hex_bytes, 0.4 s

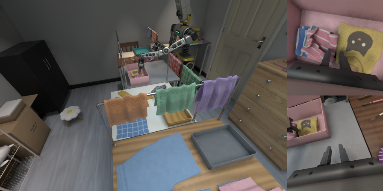R 30 654 1638, -63 77 -13, -20 0 98, 24. L -101 739 1362, -24 95 -22, -20 18 96, 26. Base. Camera 1583, -4 64 77, 100 6 0

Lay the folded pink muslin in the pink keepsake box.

800800800800800800C788068787EA76281A7CCC39800800800
